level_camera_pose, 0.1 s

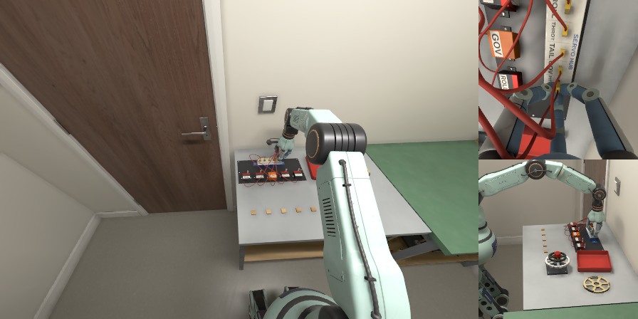R 226 639 600, -6 100 -3, 35 5 93, 0, tips 0 -10 146, 6 6 145, -5 3 145. Base. Camera 688, 0 74 68, 100 0 0
R557660400494600497535505593000t500500500i500500500m500500500 B500500500

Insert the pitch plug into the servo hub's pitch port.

Rt500508496i493494496m506497497
